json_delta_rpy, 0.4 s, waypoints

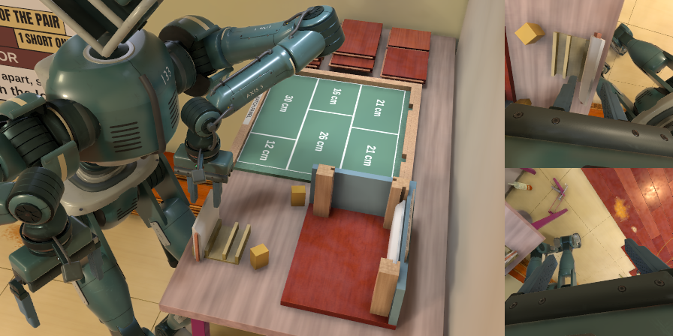R 342 -370 239, 0 0 -100, 0 -100 0, 110. L 264 14 125, 0 -1 -100, -90 -43 0, 39. Base. Camera 958 -643 1012, -50 58 -65, 76 65 0

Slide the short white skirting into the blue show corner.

{"right": {"position": {"x": 0.0, "y": 0.1, "z": 0.1}}, "left": {"position": {"x": 0.8, "y": -0.3, "z": -39.4}, "rotation": {"roll": 0.1, "pitch": -0.2, "yaw": -0.3}}, "base": {"forward": 0.0, "left": -0.1, "turn_left": 0.0}}
